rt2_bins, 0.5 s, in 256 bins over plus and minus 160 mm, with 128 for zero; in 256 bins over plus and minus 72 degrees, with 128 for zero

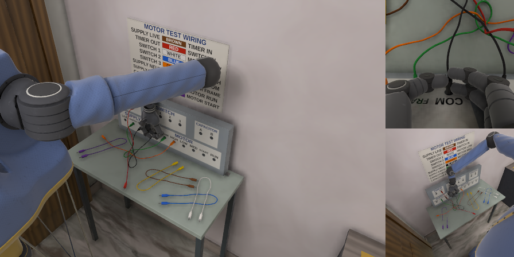R 744 -144 83, 6 0 -100, 20 98 1, 1, tips 0 -14 159, 15 6 161, -15 13 161. Camera -417 -861 1178, 73 30 -61, 41 -91 3

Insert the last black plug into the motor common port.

0 125 129 132 128 128 128 221 128 109 137 128 149 134 128 146 135
